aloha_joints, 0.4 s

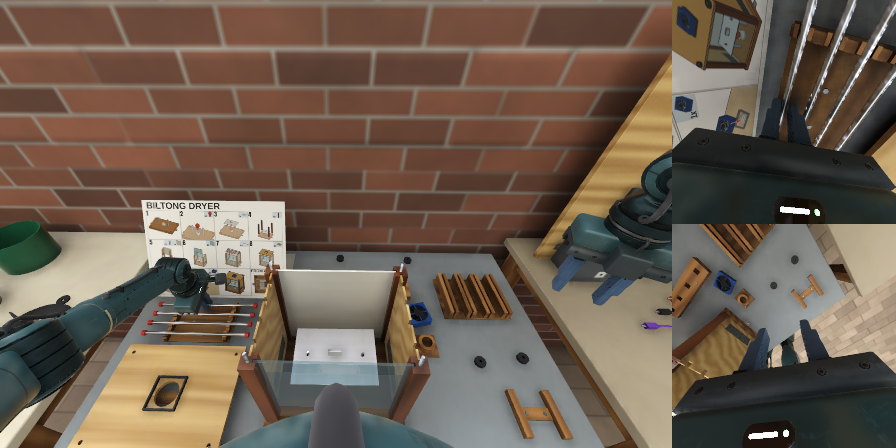R joints 122 81 -121 115 -86 88 -119, 374 -389 359, 0 0 -100, -48 -88 0, 44. L joints 47 32 -63 39 65 -52 -87, 562 381 26, 20 0 -98, -98 2 -20, 11. Torso joints 495. Base. Head 0 40. Camera 114 0 712, 77 0 -64, 0 -100 0
[0.820, 0.563, -1.105, 0.674, 1.136, -0.900, -1.519, 0.10, 2.124, 1.415, -2.117, 2.003, -1.495, 1.539, -2.073, 0.40, 0.495, 0.000, 0.000, 0.000, 0.001, 0.698]

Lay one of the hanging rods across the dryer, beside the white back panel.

[0.822, 0.582, -1.106, 0.713, 1.129, -0.917, -1.497, 0.00, 2.124, 1.416, -2.117, 2.004, -1.495, 1.539, -2.073, 0.40, 0.495, 0.000, 0.000, 0.000, 0.003, 0.698]
